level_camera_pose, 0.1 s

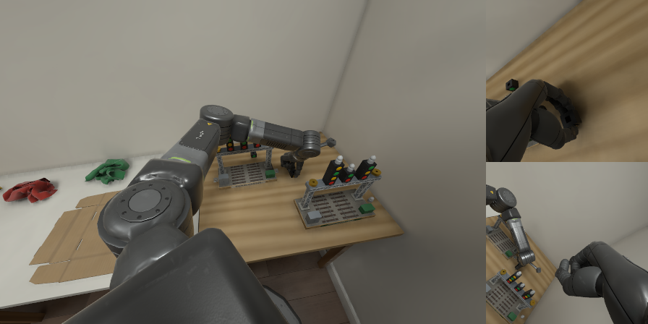R 312 15 201, 5 97 22, -40 -18 90, 0, tips 35 65 102, 20 42 64, 6 40 64, -10 38 59, -22 38 54. L 193 568 479, 6 98 -20, 26 -21 -94, 22, tips 15 -28 124, 24 -64 126, 6 -65 125, -10 -40 64, -21 -39 58. Base. Head 52 43. Camera 588, -4 71 70, 100 6 0
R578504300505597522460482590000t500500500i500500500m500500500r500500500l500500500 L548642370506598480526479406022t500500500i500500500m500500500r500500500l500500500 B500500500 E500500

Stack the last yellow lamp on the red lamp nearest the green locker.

Rm500499500r500499500 L548641370506598480526479406007t502479494i498511497m499509497r500500497l501500497
